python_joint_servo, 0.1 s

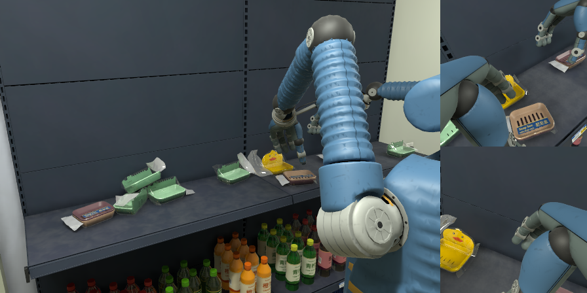R joints 131 55 47 85 -67 -34 23, 833 -415 166, 15 31 -94, 98 4 18, 121, tips 26 1 197, 37 148 200, 7 148 199, -22 148 194. L joints 153 -14 19 96 -121 17 141, 698 -131 164, -5 -34 -94, -95 31 -6, 116, tips 26 -3 198, 37 -145 200, 7 -145 200, -22 -147 194. Torso joints 488. Camera -415 843 638, 84 -46 -29, -49 -87 -1
right.servo_j([2.288, 0.963, 0.817, 1.490, -1.171, -0.600, 0.394])
right.gripper.move(0.121)
right.move_thumb(0.026, 0.001, 0.197)
right.move_index(0.037, 0.148, 0.200)
right.move_middle(0.007, 0.148, 0.199)
right.move_ring(-0.022, 0.148, 0.194)
left.servo_j([2.666, -0.249, 0.339, 1.681, -2.119, 0.294, 2.463])
left.gripper.move(0.116)
left.move_thumb(0.026, -0.003, 0.198)
left.move_index(0.037, -0.145, 0.200)
left.move_middle(0.007, -0.145, 0.200)
left.move_ring(-0.022, -0.147, 0.194)
torso.move(0.488)

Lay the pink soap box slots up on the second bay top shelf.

right.move_ring(-0.022, 0.149, 0.194)
left.servo_j([2.696, -0.248, 0.316, 1.692, -2.141, 0.343, 2.485])
left.move_thumb(0.026, -0.004, 0.198)
left.move_ring(-0.022, -0.148, 0.194)
torso.move(0.487)
